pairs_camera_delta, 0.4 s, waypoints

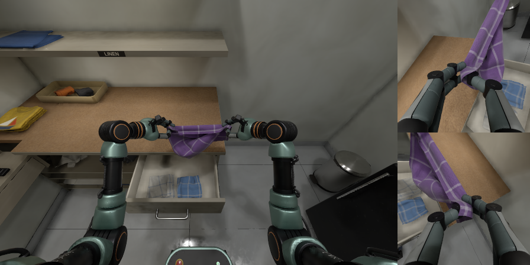R 118 -22 647, -55 -8 83, 43 -88 20, 0, tips 0 3 143, 12 4 147, -12 20 146. L -122 -20 648, 55 -8 83, 43 88 -20, 0, tips 0 3 145, 12 -3 148, -12 0 145. Base. Head 0 48. Camera 1465, 0 -67 -74

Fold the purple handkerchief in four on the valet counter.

R: position x=+0 y=-12 z=+30 rotation rx=-1.6 ry=+0.2 rz=-2.0 thumb thumb_x=+0 thumb_y=+19 thumb_z=-13 index index_x=+0 index_y=-21 index_z=-11 middle middle_x=+0 middle_y=+0 middle_z=+0 | L: position x=+0 y=-13 z=+29 rotation rx=-1.6 ry=-0.1 rz=+2.0 thumb thumb_x=+0 thumb_y=-25 thumb_z=-16 index index_x=+0 index_y=+23 index_z=-14 middle middle_x=+0 middle_y=+17 middle_z=-9
